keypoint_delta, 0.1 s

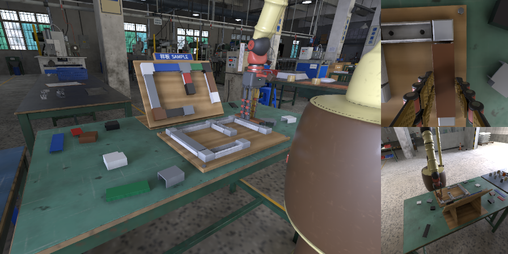R 265 238 804, -1 100 -1, 83 1 55, 35. Base. Camera 307, 1 36 93, 100 -2 0

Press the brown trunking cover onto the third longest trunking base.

R501501502531500520474499483 B500500500
